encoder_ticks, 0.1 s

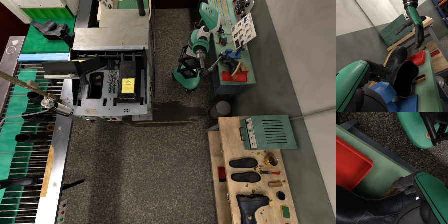R joints 64 67 -65 138 64 -68 -124, 435 -125 946, 83 36 -43, -49 9 -87, 96, tips 15 -12 123, 21 103 125, 4 107 125, -12 106 122, -28 105 102. L joints -30 26 27 136 98 -64 -59, 326 192 911, 27 -50 -82, -47 67 -57, 96, tips 15 12 123, 21 -106 124, 4 -106 125, -12 -107 122, -28 -105 102. Torso joints 249. Base. Camera -4 -1413 2448, -7 26 -96, 96 29 1
2772,2812,1308,3615,2776,1276,640,96,15,-12,123,21,103,125,4,107,125,-12,106,122,-28,105,102,1709,2346,2358,3600,3163,1314,1379,96,15,12,123,21,-106,124,4,-106,125,-12,-107,122,-28,-105,102,249,0,0,2048

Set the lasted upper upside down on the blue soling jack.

2758,2810,1287,3604,2732,1306,568,96,15,-12,123,21,106,124,4,106,125,-12,107,122,-29,104,102,1709,2347,2357,3599,3163,1315,1379,96,16,13,123,21,-106,124,4,-106,125,-12,-107,122,-28,-105,101,249,0,0,2048
